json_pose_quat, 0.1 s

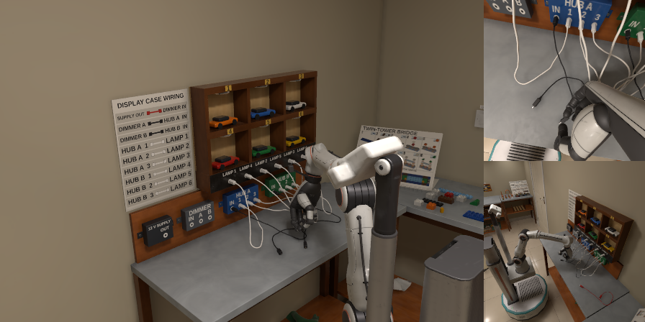R 487 -219 71, -51 40 -76, 77 -18 -62, 6, tips 25 47 155, 25 87 157, 9 62 105, -14 57 93, -30 56 84. Base. Camera -479 896 835, 73 -62 -31, -66 -75 -4
{"arm": {"position": [0.487, -0.219, 0.071], "rotation": [0.334, -0.763, -0.546, 0.098], "gripper": 0.006, "thumb": [0.025, 0.047, 0.155], "index": [0.025, 0.087, 0.157], "middle": [0.009, 0.062, 0.105], "ring": [-0.014, 0.057, 0.093], "little": [-0.030, 0.056, 0.084]}, "base": [0.000, 0.000, 0.000]}

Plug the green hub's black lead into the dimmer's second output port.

{"arm": {"position": [0.492, -0.226, 0.066], "rotation": [0.342, -0.690, -0.635, 0.063], "thumb": [0.025, 0.046, 0.155], "index": [0.025, 0.086, 0.157]}}
